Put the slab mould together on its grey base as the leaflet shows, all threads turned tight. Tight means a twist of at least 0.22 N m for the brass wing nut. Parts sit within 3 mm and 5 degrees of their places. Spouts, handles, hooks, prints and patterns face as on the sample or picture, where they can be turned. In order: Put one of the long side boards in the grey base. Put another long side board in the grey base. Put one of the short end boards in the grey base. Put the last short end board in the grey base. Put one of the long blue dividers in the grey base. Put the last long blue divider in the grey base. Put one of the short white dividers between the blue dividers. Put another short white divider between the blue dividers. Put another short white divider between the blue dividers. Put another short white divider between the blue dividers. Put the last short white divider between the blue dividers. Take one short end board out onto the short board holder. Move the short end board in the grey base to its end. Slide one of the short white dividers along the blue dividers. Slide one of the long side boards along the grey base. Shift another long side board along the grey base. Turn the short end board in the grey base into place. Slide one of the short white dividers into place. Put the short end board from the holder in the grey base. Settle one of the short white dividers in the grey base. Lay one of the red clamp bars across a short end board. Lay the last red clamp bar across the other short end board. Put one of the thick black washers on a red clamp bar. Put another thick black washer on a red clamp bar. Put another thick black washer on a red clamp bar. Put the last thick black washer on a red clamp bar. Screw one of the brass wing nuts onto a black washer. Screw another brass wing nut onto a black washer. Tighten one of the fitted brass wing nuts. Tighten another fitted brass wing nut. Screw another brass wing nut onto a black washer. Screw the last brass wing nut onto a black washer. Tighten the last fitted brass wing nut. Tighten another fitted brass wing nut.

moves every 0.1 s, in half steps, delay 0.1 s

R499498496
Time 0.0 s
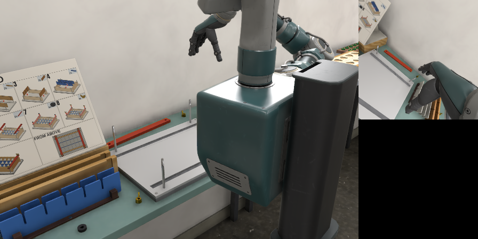C526 R519584546499600500428499569096t515488623i521606624m504606625r487607622l472604602e604584533

Rm500498500
Ri498500500m500481499r500489501l500498501
Ri496500500m500456485r500458494l502476507
Ri495500500m502445462r502437467l506446496
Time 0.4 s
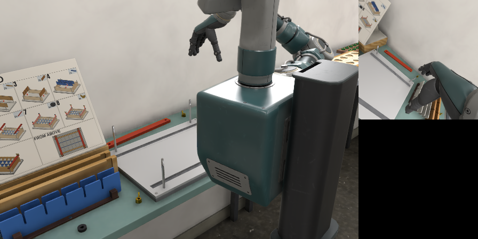C526 R519584546499600500428500569096t515488623i520606624m504594625r487599622l472602603e604584533

Rm502459456r503449447l507439468
Ri498500500m502482469r502477457l505461455
Rl501489465
Rm500499494l500500486
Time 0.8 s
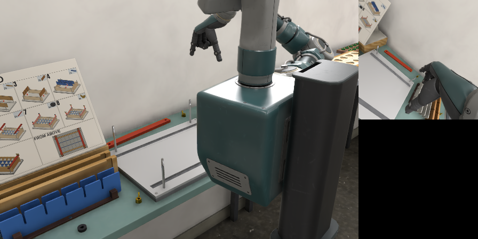C526 R519584546499600500428500569071t515488623i516605624m506544580r490539572l479537570e604584533

Rm500500495r500500498l501500496
Rr500500498l501500498 B495500502
Rr500500498l501500498 B483499508
Rr500500498 B471498514
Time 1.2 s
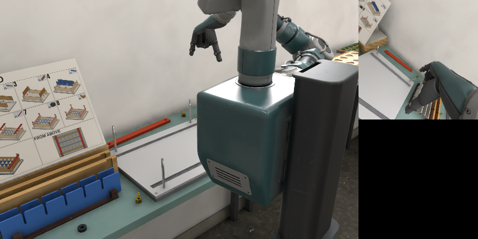C526 R519585546500600500427500569072t515488623i515605624m506543574r490539569l479538562e604584533

R508496491r500500498l500500499 B468498515
B477499510
Rr500501499l500501499
Rr500501499
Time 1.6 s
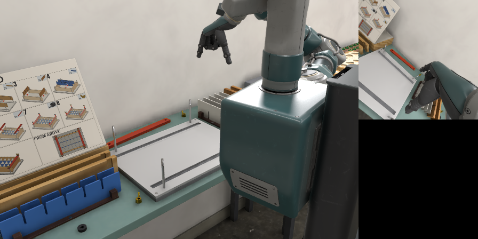C526 R525584536499600501425499566072t515488623i515605624m506543574r490539567l479538561e609584527

hold
hold
hold
hold
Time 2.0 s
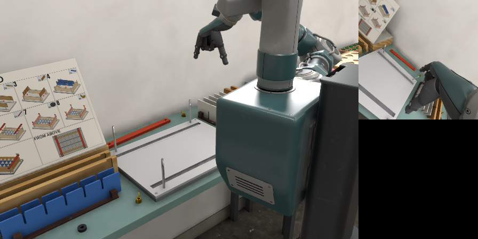C526 R523585538500600500425500566072t515488623i515605624m506543574r490540567l479539560e608584527

hold
hold
hold
R493502492t500505501i500496501
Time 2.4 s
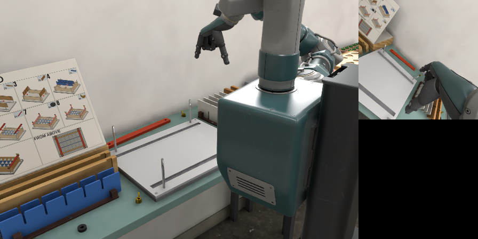C526 R523584538499600500425499566072t515488623i515605624m506543574r490540566l479539560e608584527

R485506486t500510501i500490501
R470512478503502501500t500512501i500488501
R454520468t500513500i500487500
R439528459503502501500t500512500i500487500
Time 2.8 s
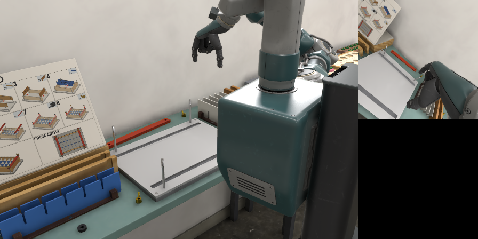C526 R519586535499600501426498567055t515499624i516594625m506543574r490540566l479539560e605585529

R426534452503504501500t500513500i500487500
R421536447503504503500t500514500i500487500
R417536444t500512500i500488500
R419538444503502503500t500510500i500488500e412514513
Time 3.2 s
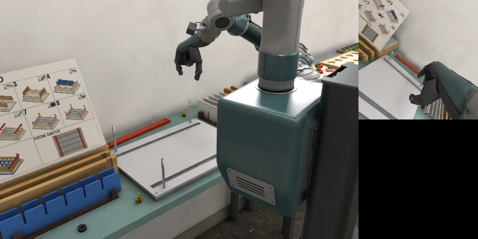C526 R502594525497600503427496568030t515515624i516577625m506543574r490540566l479539560e589589534

R420538446503504503500t500508500i500490500e421496508
R420538446503504503500t500509500i500496500e417494503
R418538446503504503500t500503500i499496500e411498499
R418538446503504501500t500504500e413498496
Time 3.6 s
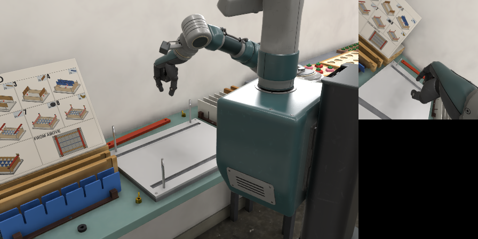C526 R484603513496600505429494570015t515526624i516567625m506543574r490540566l479539560e569589536

R418536446503504503500t500504499i500495499r500500499e413500490
R418538446t501517495i502483495m500500498r500500497l500500498e410510482
R419538444503502503500t500503499i500497499m500500501r500500499l500500499
R420538446503504503500t501509497i502491497m500500499r500500498l500500498
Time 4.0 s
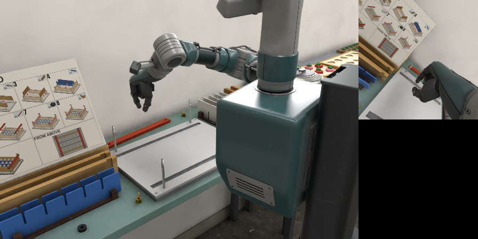C526 R466611502495600506431492572000t516536622i516556623m506543573r490540565l479539559e549589534

R418538446503504503500t499492503i498510503m500500501r500500501l500500501
R418538446503504503500i499508502
R420538446503504503500r500500502e423514455
R420538446503502503500e428512451
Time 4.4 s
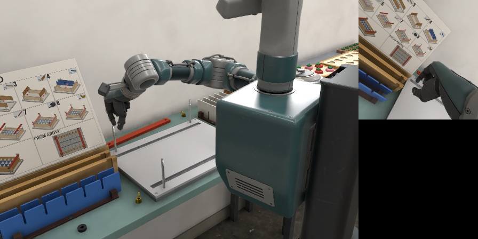C526 R448620491493599509433489574008t515531624i516563625m506543574r490540565l478539559e529594525

R420538446504502505500t500499500e431514446
R418538446502504506500e434514443
R418538446501504504500e433516435
R418538446503504503500e438516431
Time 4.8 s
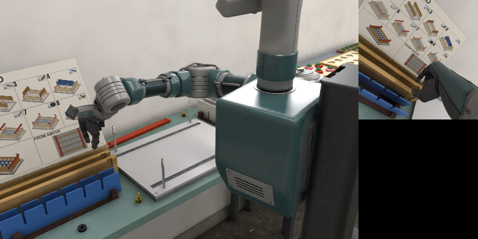C526 R430628480491599510436486575010t515529625i516564625m506543574r490540566l478539560e513596513

R421540447e443500432
R428538451503502503500e448484435
R437534459502502506500e458492440
R452530469501502504500
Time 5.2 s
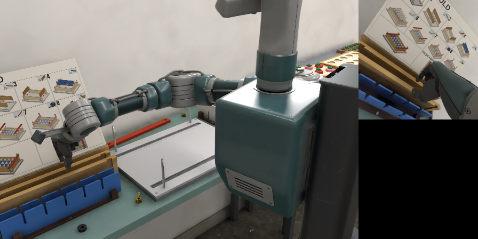C526 R413637469490599513437484576010t515529624i516564625m506543574r490540566l478539560e500596498

R468526479501502502500
R484518488
R494512495
hold
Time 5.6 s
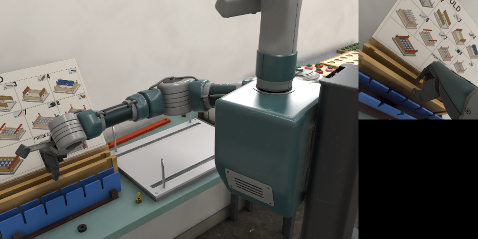C526 R406642465489599513439483577010t515529624i516564625m506543574r490540566l478539560e495598489

hold
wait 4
R504498499
hold
hold
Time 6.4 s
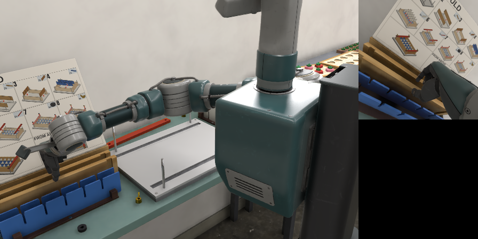C526 R406642465489598513438483577010t515529624i516564625m506543574r490540566l478539560e495598489

hold
R501502497
R502506499
R502514499
R502518499
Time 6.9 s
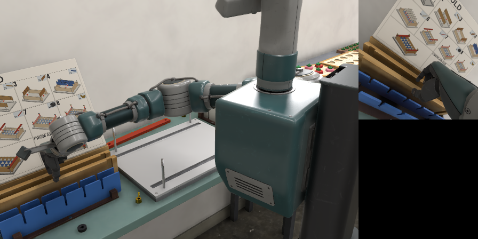C526 R407643465489598513438483577010t515529624i516564625m506543574r490540566l478539560e495598489

R502522499
R502522499
R503522501
R502520499
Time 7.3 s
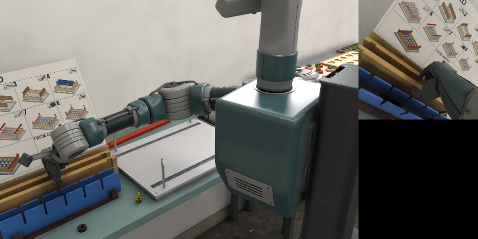C526 R407648465489598513438483577010t515529624i515565625m506543574r490540566l478539560e495601489

R502516499
R502510499
R502504499501500502500
hold
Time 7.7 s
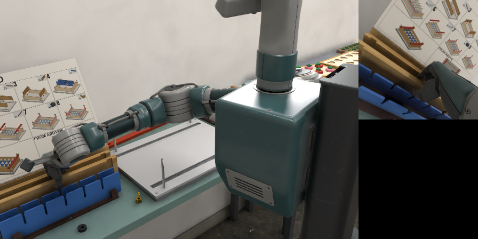C526 R407652466489598513438483577010t515529624i515565625m506543574r490540566l478539560e496603489

hold
Rt500506500i500497500
hold
Ri500496500
Rt500505500i500498500
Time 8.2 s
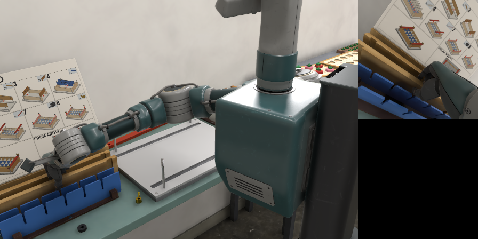C526 R407652466488598513439482577006t515533625i516563625m506543574r490540566l478539560e496603489

Rt501508498i501492498r500500499
Rt503524490i504477490m500500498r500500497l501500498
Rt505537480i507463480m500500497
Rt505540477i508461477m500500497r500500497l501501497
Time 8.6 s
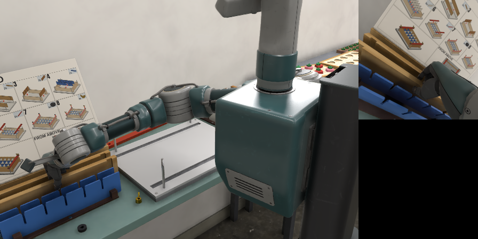C526 R407652466488598513439482577002t515536624i516562625m506543573r490540565l479539559e496603489

Ri508461477m500500497r500500497
Rm500500497r500500497l501500498
Rm500500497r500500497l500500498
Rm500500497r500500497l500500498
hold
Ri508460476m500500497r500501497l500501498
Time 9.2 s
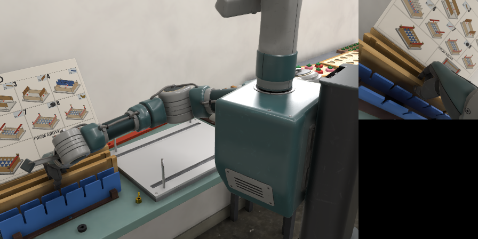C526 R407652466488598513439482577000t515538624i516562625m506543567r490540559l479540554e496603489

hold
hold
R502492499m500501498r500501499l500501498
R502486499
R502474499
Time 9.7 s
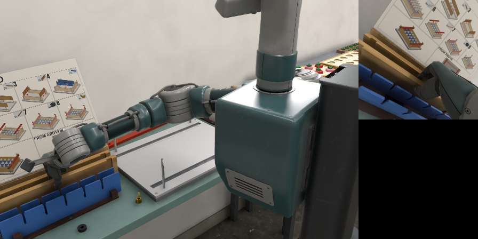C526 R407651466488598513439482577000t515538624i516562625m506544564r490541557l478541552e496603489

R503462501m500501499r499502499e495476504
R510448505e500470515
R519442515e508470527
R534442529
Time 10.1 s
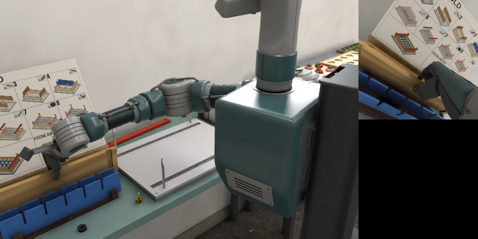C526 R408642466488598514439482577001t515538624i516562625m506545563r490543556l478542551e496599490

R546444540
R561452552
R570458562501500497500e554482573
R574462569e561480573
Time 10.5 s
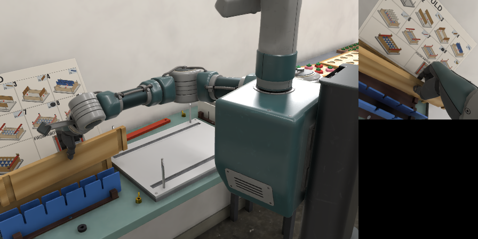C526 R419632476488598514438482577001t514538624i516561625m506545563r490543556l478542551e503594502

R572464569e568486571
R569466573e570488564
R568468575t508538478e576484560
R565472578e581484556
